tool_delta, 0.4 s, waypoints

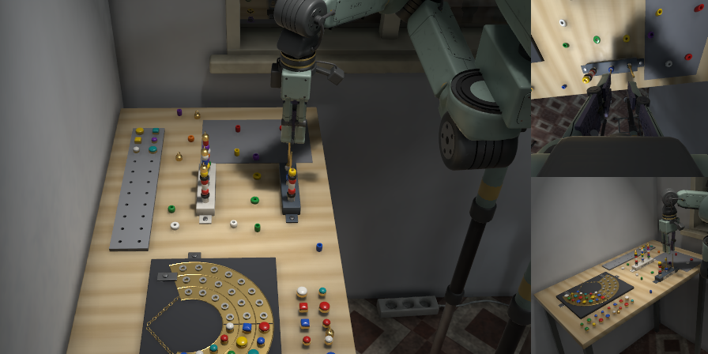R 68 783 1060, 0 100 0, 9 0 100, 27. Camera 1731, 1 65 76, 100 -2 0

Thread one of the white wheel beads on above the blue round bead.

R509579521500500513500
